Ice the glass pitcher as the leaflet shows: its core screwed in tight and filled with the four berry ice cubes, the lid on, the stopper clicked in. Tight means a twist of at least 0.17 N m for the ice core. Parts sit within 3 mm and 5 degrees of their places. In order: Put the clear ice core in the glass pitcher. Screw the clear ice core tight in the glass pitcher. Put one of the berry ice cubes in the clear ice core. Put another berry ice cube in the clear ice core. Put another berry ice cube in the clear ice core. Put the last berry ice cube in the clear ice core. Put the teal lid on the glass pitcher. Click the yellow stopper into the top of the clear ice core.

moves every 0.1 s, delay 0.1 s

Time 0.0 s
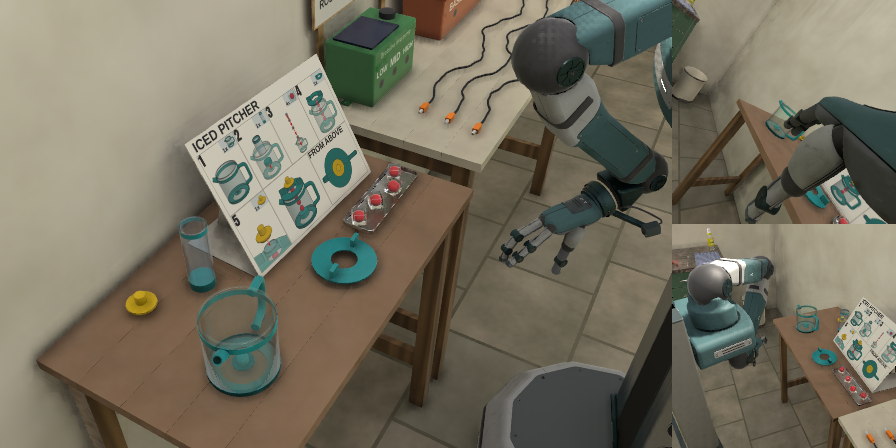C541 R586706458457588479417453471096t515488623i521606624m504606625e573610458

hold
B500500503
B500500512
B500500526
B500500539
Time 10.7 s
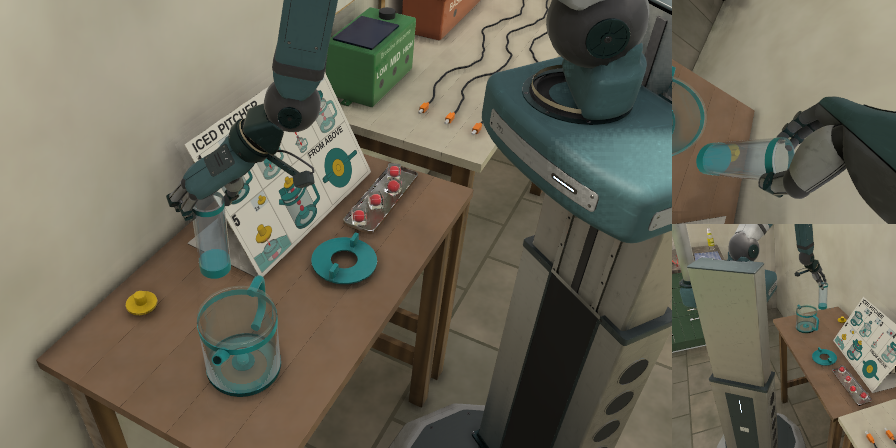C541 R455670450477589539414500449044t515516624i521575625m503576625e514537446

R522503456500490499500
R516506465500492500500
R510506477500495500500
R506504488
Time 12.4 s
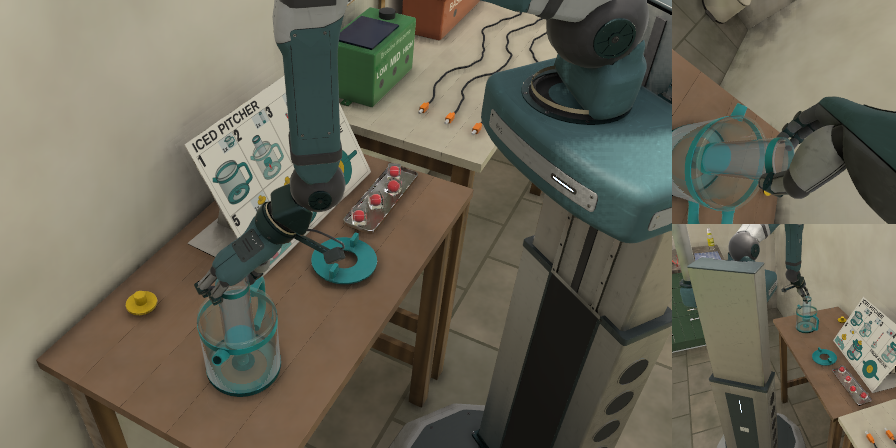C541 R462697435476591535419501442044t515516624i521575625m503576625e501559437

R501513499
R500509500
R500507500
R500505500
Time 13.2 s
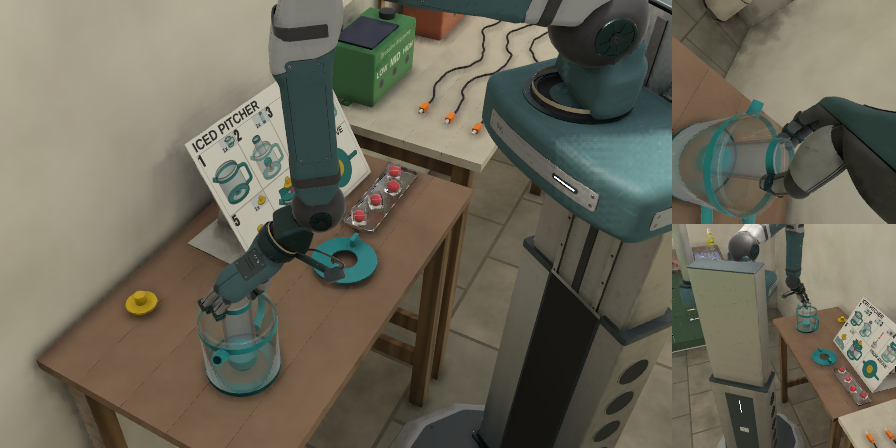C541 R462705434476591534419500442044t514516624i521575625m504576625e499567436

R496500503481526490500t502517497i500489498m501494499
R496500504478531491500t502515498i500491499m501495499
R497501504476534493500t503513498i499493499m500496499
R499501505476535496500t503512499
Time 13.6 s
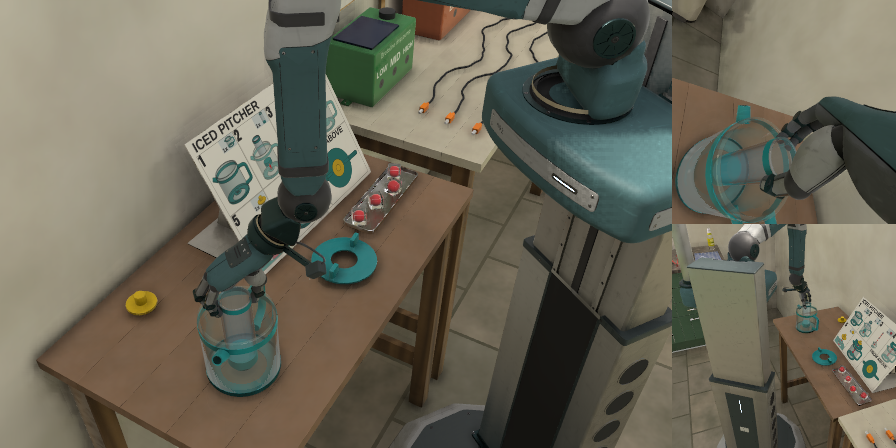C541 R462704435495599516404500471045t513515624i522575625m504576625e499564439

R500501505475536499500t504514498i499492499
R501501505475535502500t503515498
R503502505474534506500t503515498i499491498
R504503505474533509500
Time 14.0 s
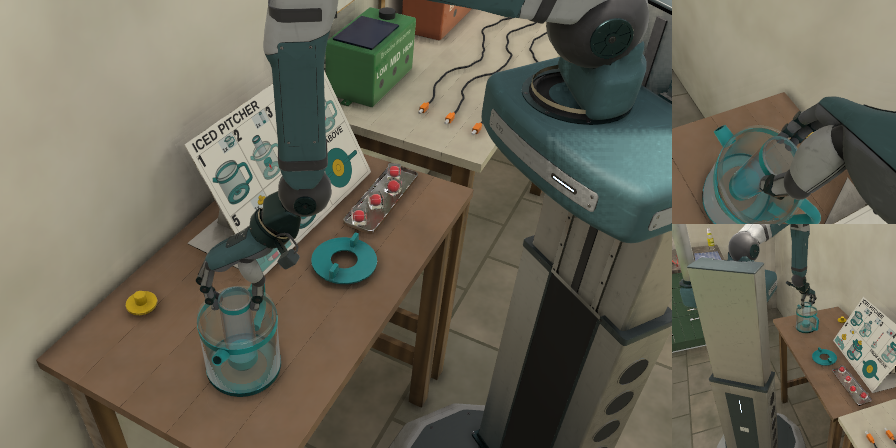C541 R462704435497598482402500520045t513515624i521575626m504576624e499565443

R505503504473531513500
R505504504473528517500
R505504503475522518500
R505503502480516516500t502511499i499493499m501496500
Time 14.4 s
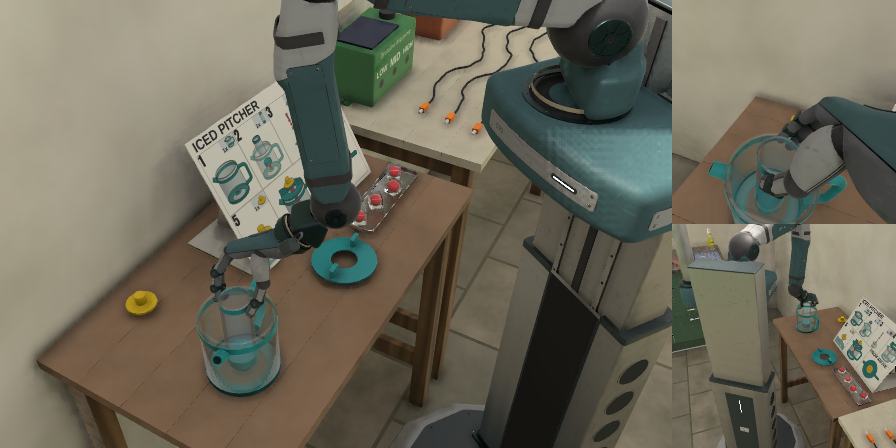C541 R462705436467583455419500559045t515516624i521576625m504576624e496575445

R504502501487510511500t500504500i500498500m500499500
R503500500493505506500t499499500i500501500m500501500
Rt499497500i500503500m500503500
Rt500495500i500504500m500504500
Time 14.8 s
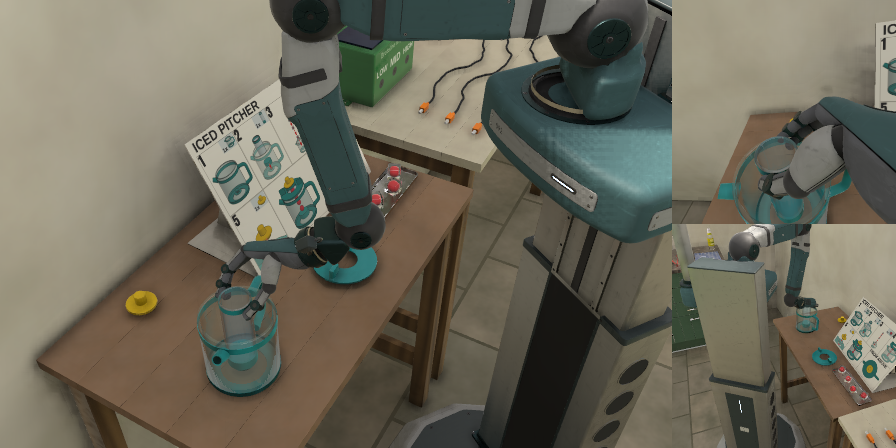C541 R462705436447566447430501571048t515515625i521577626m504578625e495586446

Rt500491499i500511499m500510500
Rt501493500
Rt501496500i500505500m500505501
R500500500502499499500
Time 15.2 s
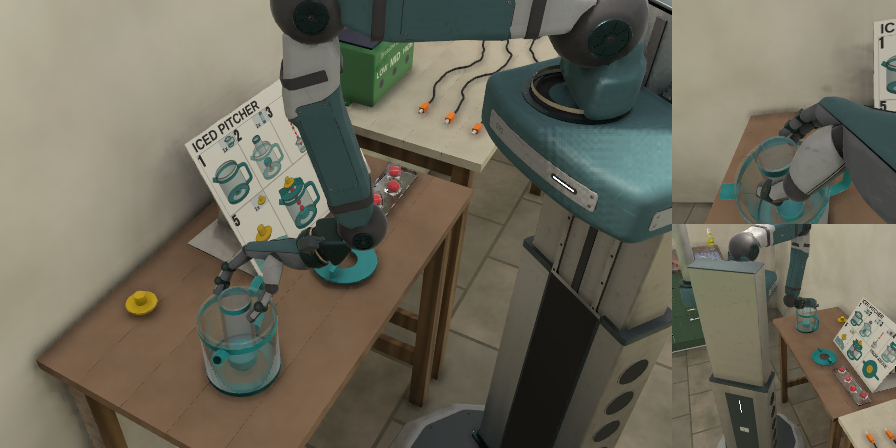C541 R463705436447565446430501571065t515507624i521587625m504587625e495586445

R498499499509493490500
R495497498518486480500
R493496497527475474500
R493496496532465473500
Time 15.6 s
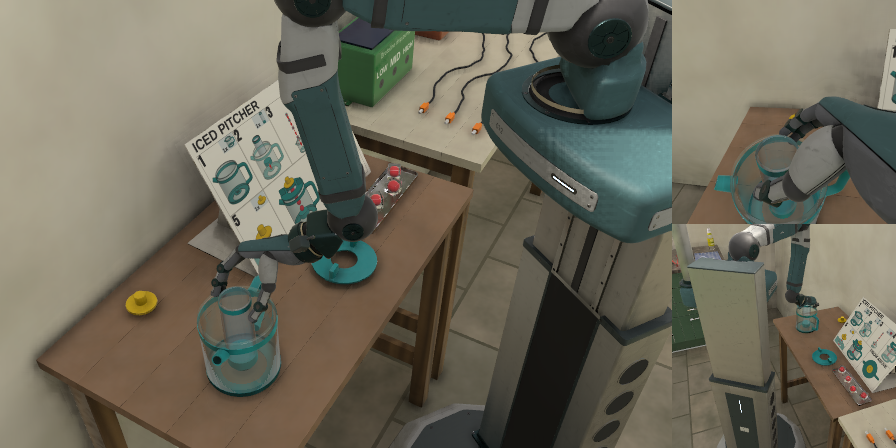C541 R462705436461578451424503565067t515506624i521588626m504588626e496578445

R494496495532457477500
R495497494531453482500
R497499494529450487500
R499500494527448492500
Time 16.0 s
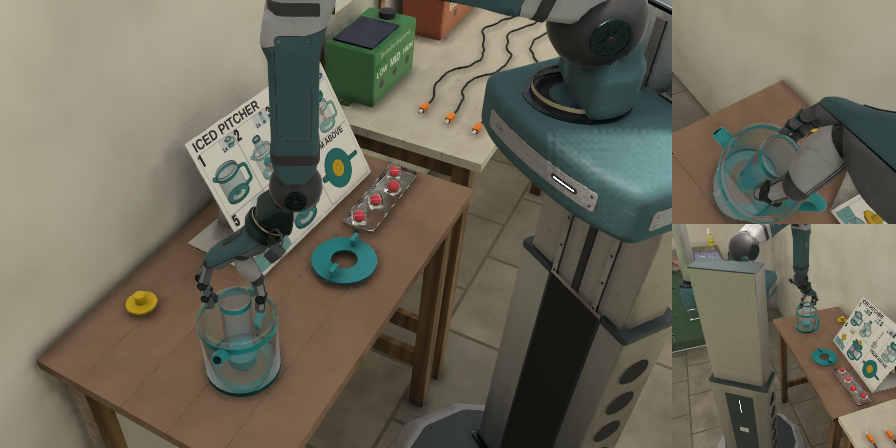C541 R462705435509599485402511516067t515506624i521588626m504588626e500563443

R502501493526446497500
R504501493525446501500
R505502495524447506500
R506503497524449511500t500506500i500495500m500495500
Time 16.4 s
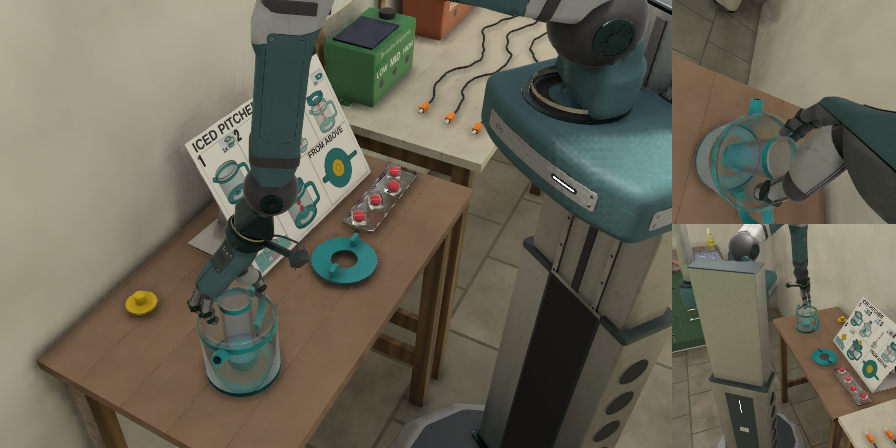C541 R462705435508594532416524450067t515506624i521588626m504588626e500562438

R507503498522456514500i500491500
R506503499518466515500i500496500m500495500
R503502500511480511500t500505500i500495500m500495500
R501501500504493504500i500500499m500495500
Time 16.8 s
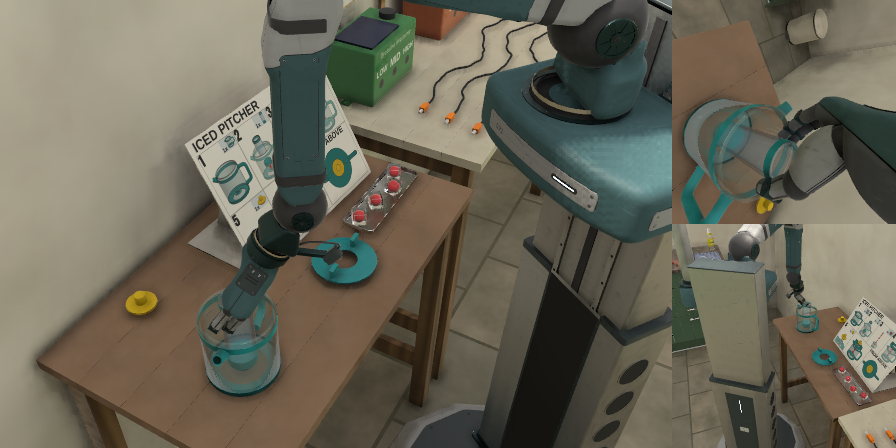C541 R463705434465578552454533418056t515511624i521582626m504583626e500565433

R498499501496508493500t500502500i500498500m500499500
R496498501490520484500t500506499i500495499m500499499
R493497501485533480500t500511499i500491500m500498499
R492497502483542480500t501512499i500491499
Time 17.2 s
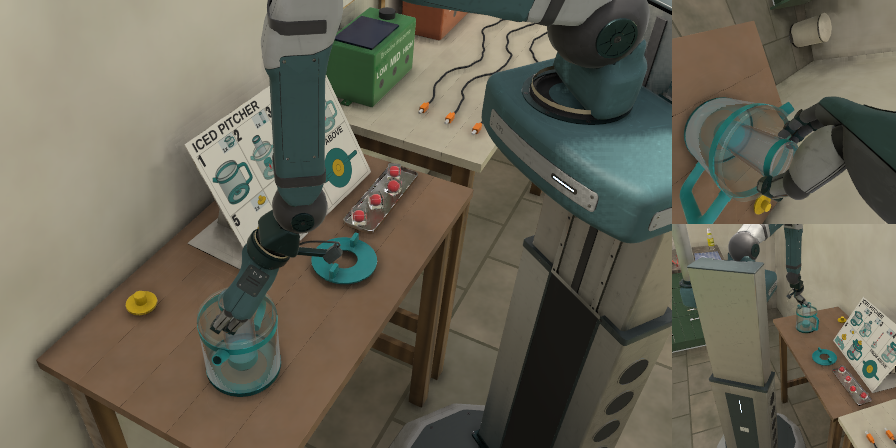C541 R463706435473581551451534420052t515513624i521581625m504579625e500564434

R493498503483548483500t502513499i500489499m500496499
R494498504484550488500t501513499m500495500
R495499505484552492500
R497499506485552495500m500496500
